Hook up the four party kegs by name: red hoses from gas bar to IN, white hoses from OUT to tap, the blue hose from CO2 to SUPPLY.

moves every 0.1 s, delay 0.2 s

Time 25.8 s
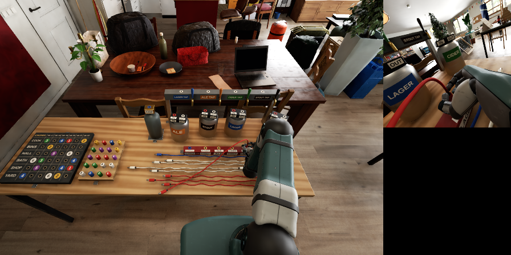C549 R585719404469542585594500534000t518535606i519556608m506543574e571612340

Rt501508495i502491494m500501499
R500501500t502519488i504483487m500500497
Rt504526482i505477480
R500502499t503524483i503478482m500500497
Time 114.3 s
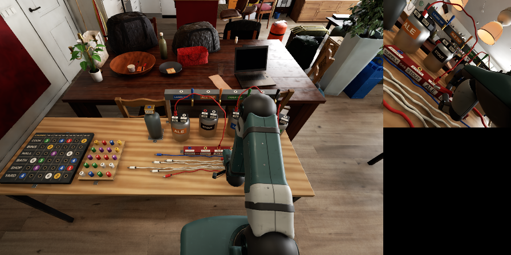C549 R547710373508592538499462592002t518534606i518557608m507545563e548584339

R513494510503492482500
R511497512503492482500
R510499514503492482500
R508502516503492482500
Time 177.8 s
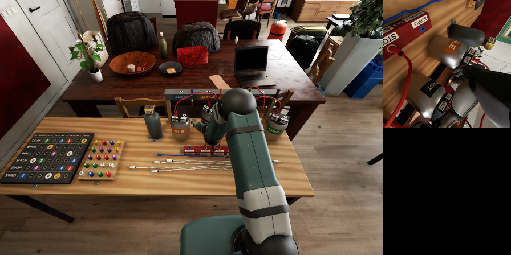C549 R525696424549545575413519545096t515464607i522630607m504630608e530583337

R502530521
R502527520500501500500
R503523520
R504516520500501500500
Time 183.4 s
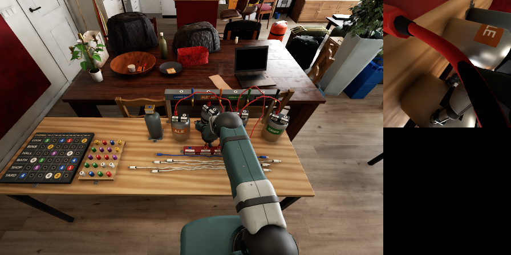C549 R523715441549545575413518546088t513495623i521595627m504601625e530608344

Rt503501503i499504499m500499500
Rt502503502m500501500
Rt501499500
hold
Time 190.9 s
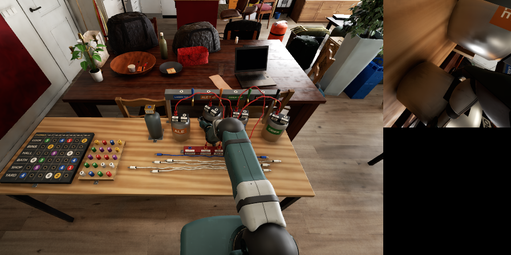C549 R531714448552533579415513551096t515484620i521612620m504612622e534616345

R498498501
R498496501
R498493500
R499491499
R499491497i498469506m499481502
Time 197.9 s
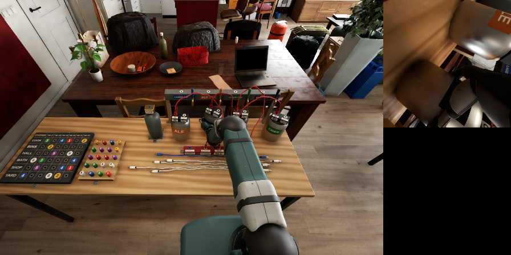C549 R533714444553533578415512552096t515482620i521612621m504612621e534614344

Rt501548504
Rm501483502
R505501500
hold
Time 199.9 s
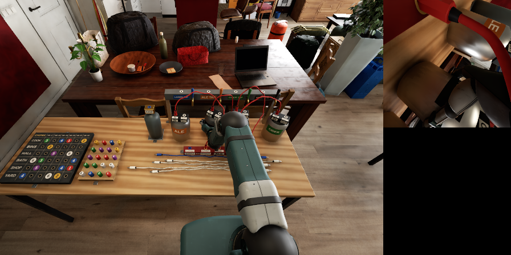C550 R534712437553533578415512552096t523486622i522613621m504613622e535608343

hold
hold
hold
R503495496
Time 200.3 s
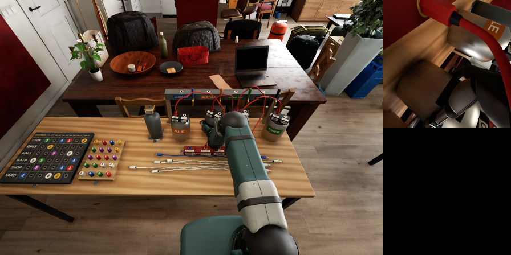C550 R534713437553533578415513552096t521486622i523614621m505613622e535608343

hold
Rt500539503i497466507m499481502
R503498499t499516503i499486505m499492502
R502503502t500499500i500501500m500501500
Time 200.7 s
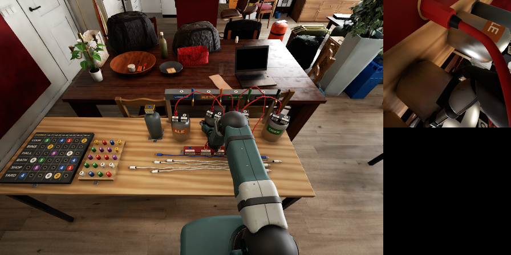C550 R534713436553533578415513552096t521486622i523614621m506614622e535608343

R502504503t500497498i500502498m500502498
R502502502t502496497i500503497m500504496
R499500497499500500500t500492495i499507494m499508493
R494497491498499500500t496491495i498505495m499507494
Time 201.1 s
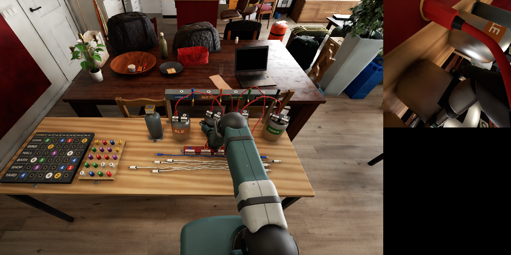C549 R534714438553533578415513552096t520483620i523617618m505617620e534610344

R489492484496498500500t496493496i498502497m499501498
R486488479495498500500t496497498i499498501m499498501
R486479477495498502500m500497502
R489470476495499503500t499500500
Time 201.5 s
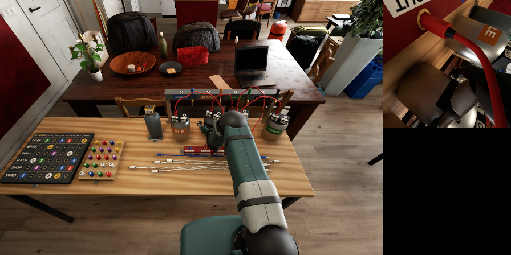C549 R531712433551536578414515550096t517474616i522621614m505622615e532603343

R491463476495500504500m500499501
R493460476495501505500
R495461474494503508500
R497463472493505511500
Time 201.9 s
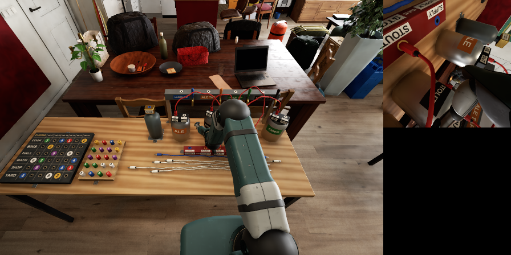C549 R526700423549544576413514548096t516474615i521619616m504620617e530584338

R500470472493507513500
R503478475492509514500
R504484477492510515500
R504486478492511515500
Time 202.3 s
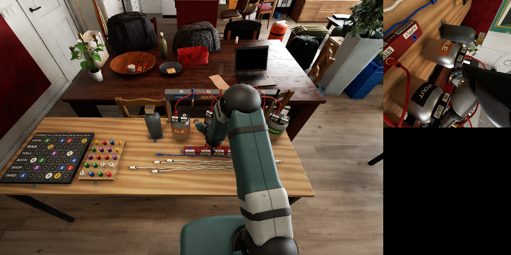C549 R524686411546558567416505553096t516474615i521619616m504620617e531568329

R505486478493511515500
R505486478493511514500
R504487478493511514500
R504488480493511513500
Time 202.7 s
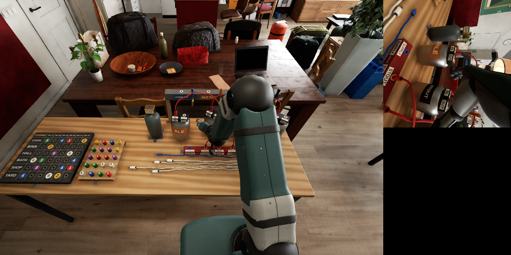C549 R526680400540576551426494567096t516474615i521619616m504620617e533558322

R503491484495509510500
R503494490496506507500
R502497495
R501499498499501501500
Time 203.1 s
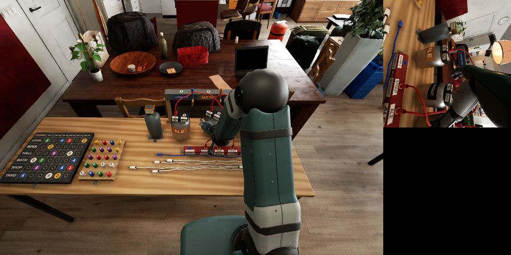C549 R527677393534584541436489576096t516474615i521619616m504620617e535553316

R500500500
hold
hold
Rt500501500i499498501m500496501
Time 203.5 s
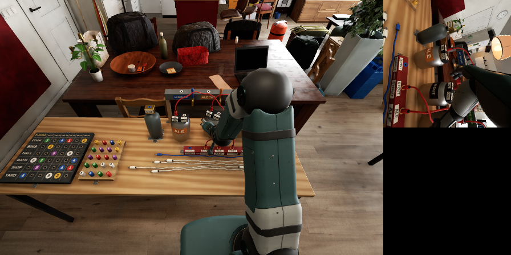C549 R527676392534586539438489578096t516474615i521619616m504620617e535552316

Rt499504503i497495504m499476502
Rt501508505i495490506m500439486
Rt500511507i495488507m502434466
Rt502510505m503455459
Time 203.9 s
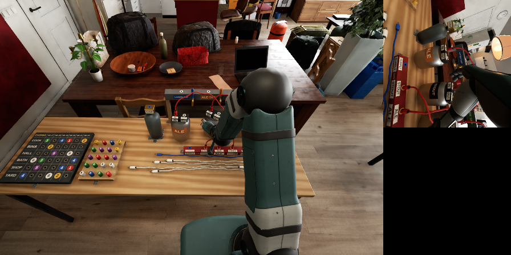C549 R527677392534586539438489578096t515478618i518615619m503591618e535552316

Rt500506503m502482470
Rt499503501
Rm500498495
Rt499504501i500497501m500499498
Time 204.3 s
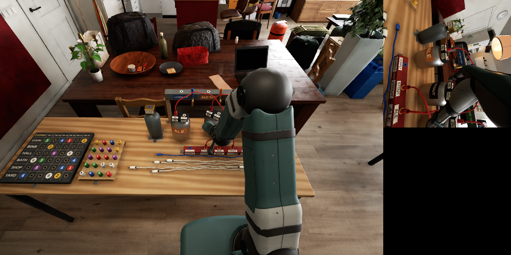C549 R527677392534586539438489577073t516487623i515606624m506545576e535552316

R505502498500501500500t500514502i500488502
R513506496500503500500
R526512492499505500500t500512501i500486497
R538518489499508500500i500489491
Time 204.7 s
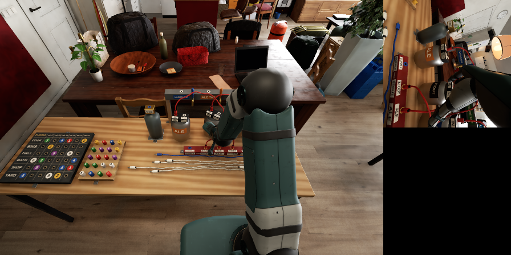C549 R529678391534586539439489579058t515497624i515595626m506544575e536552316

R546522486499510500500i500487484
R549523485498511500500t500500497i501489485
R551523485498512500500t500504493i501490491
R552524484498512500500t500509486i501490497
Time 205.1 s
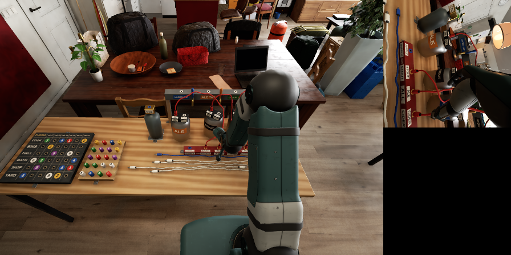C549 R546686386539586532450490586042t515504625i516578611m506544575e543557321

R552524484499512500500t501511484i501495500
R552524484499513500500t501510487i501495500
R552523484499513500500t501510494
R552523484498513500500t501510498
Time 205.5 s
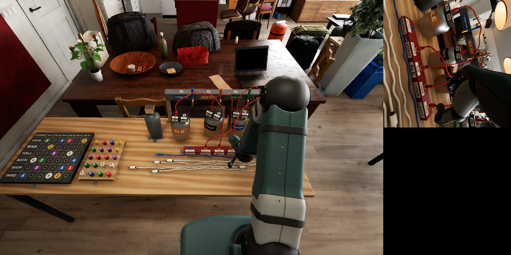C549 R567696379543587523466492594026t516516609i517570608m506544575e555564326

R553523485498513500500t500503499i501495498m500500499
R552524485498513500500t500497500i500499500m500500499
R552524484499513500500t500502500m500499500
R551524484499513500500i499502501m500500501
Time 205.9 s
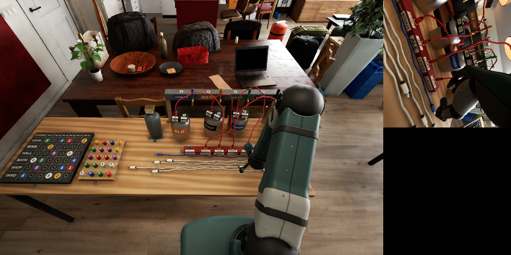C549 R591707372546588512486494599018t517521607i518566607m506544574e569572328

R545526486499511501500
R538529488499509500500t501506497i501494497m500500499
R526531492499506500500t500501500i500501500m500500499
R516532495i500501500m500501500
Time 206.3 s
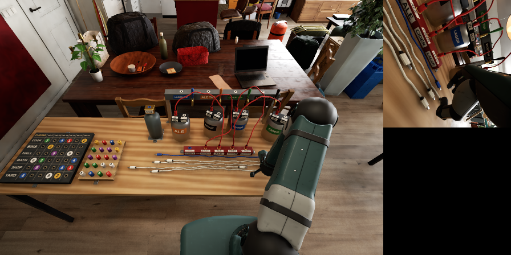C549 R608719366546589504501495600011t517527605i518565606m506543574e581582328

R507528497500502500500m500500501
R503521498t500499500
R501512500
R500505500
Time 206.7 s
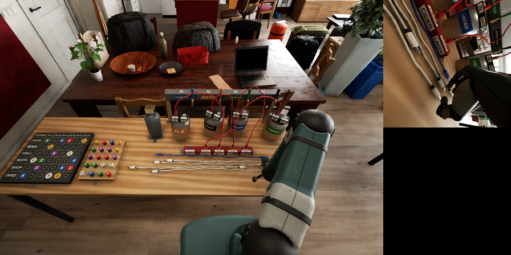C549 R611729365546589502504496600014t517526607i517567607m506544575e586593329

hold
R499500500
hold
hold
R500508503t501502500i500499500
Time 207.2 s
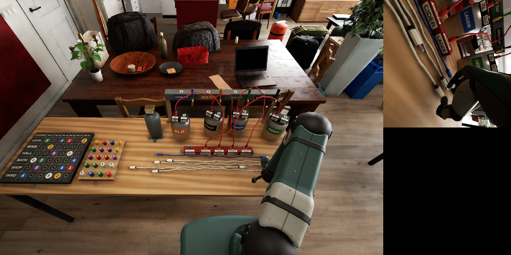C549 R611730365546589502503495600014t517526606i517567607m506543575e586595330

R500515506500499500500t500504499i500497499m500500499
R499514505t500501500i500500501
R499508501t501506498i501494498m500500498
R500503495500501500500t500499500i500500501m500500501
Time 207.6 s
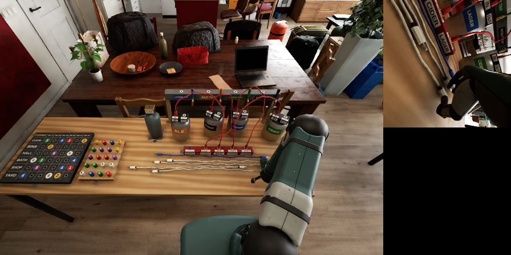C549 R611735367546589503503495600011t517529606i517566607m506543574e586599331

R500504489t500499501m500500501
R500506494
R500508500i500502501
R501508502
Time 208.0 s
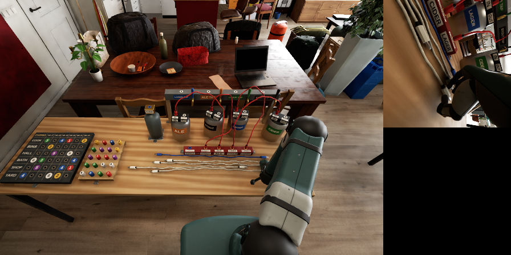C549 R611735365546589503504494600010t517529606i518564607m506543574e587600331

hold
hold
hold
Rt501504500i500495500
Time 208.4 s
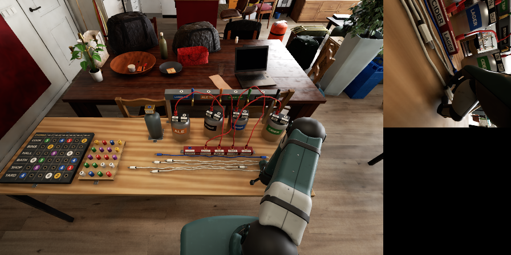C549 R611737365546589503503495600011t517529606i518566608m506543574e587602331

hold
hold
Ri501495500
Rt500502501i500495500
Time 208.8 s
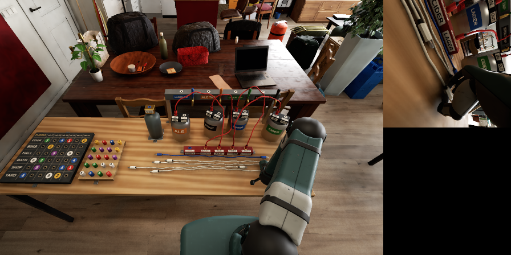C549 R611737365546589502503496600006t517532606i518562608m506543574e587602331

Rt500500501i500499500
Rt501507496i502492495m500500498
Rt502516490i503484489m500500497
R500500499t504523485i505478484m500500497
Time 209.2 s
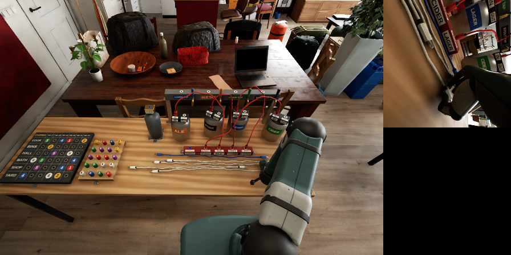C549 R611737365546589502503496600003t517533606i518560607m506543574e587602331

R499496499t503521487i503479486m500500497
R499491500t504522488i503478486m500500497
R500487500t503518491i503480489m500500497
R500487500t503514493i503483491m500500497
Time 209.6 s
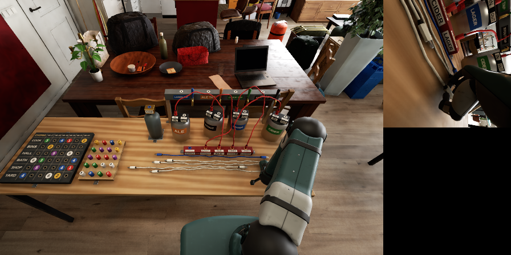C549 R611735365546589502503495600001t518536604i519559607m506543569e587600331

R500491500t502511495i503487493m500500497
Rt501509496i502489494m500500497
Rm500500497
hold
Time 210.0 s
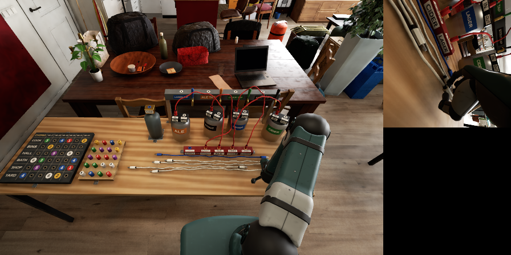C549 R611732365546589502503496600001t517535605i525558608m506543566e586596330

Rm500501498
hold
R501499500
R505496499501502501500
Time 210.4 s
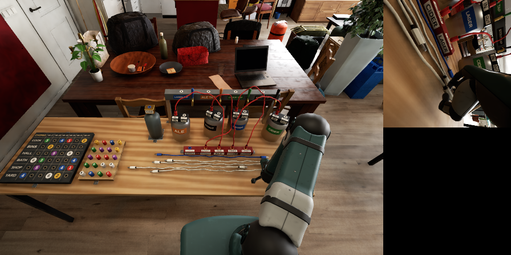C549 R611732365546589502503496600002t517534605i518559608m506544563e586596330

R510492498502505502500
R518486497505510504500
R525480495507514506500
R530476494508516507500
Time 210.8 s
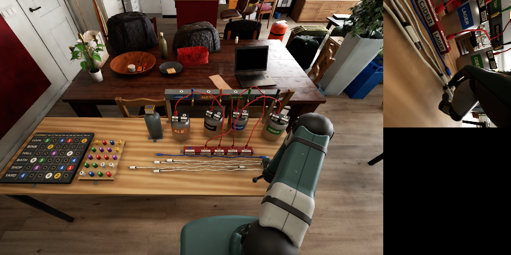C549 R615729365543590502511492599002t517534605i518559608m506544563e588594328

R532475494508516507500
R534474493508516506500
R534474493509516506500
R534474492510516506500
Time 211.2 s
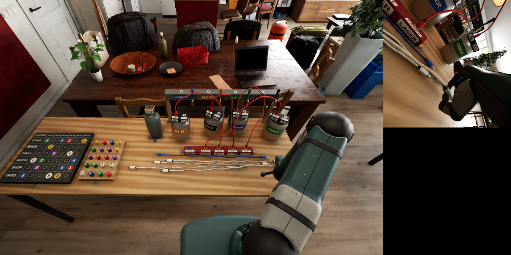C549 R629717362534594504537482591002t517534605i518559608m506544563e593586321

R534474492510516506500
R534473492510516506500
R535473492510516506500
R535473492510516506500
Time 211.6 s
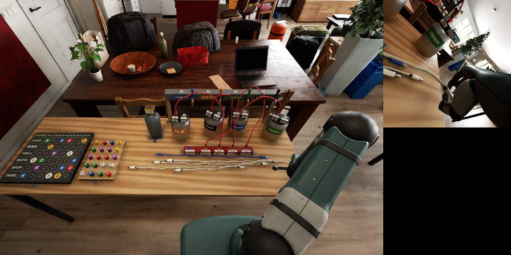C549 R642706359527596511559475577002t517534605i518559608m506544563e597579314

R535473492511516506500
R536472492512516506500
R535473491512515505500
R535472492512515505500
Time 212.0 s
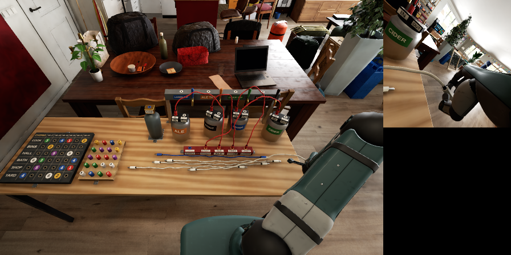C549 R655697357522595520575470559002t517534605i518559608m506544563e599573306

R532472494512514505500
R523473501513513506500
R512474509515511506500
R495477521516508507500
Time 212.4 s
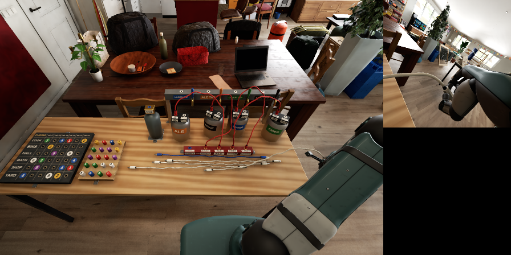C549 R667685356519592533587468537002t517534605i518559608m506544563e600568301

R480479531517505507500
R470482537517502508500
R466484540516501508500
R466485543516501509500
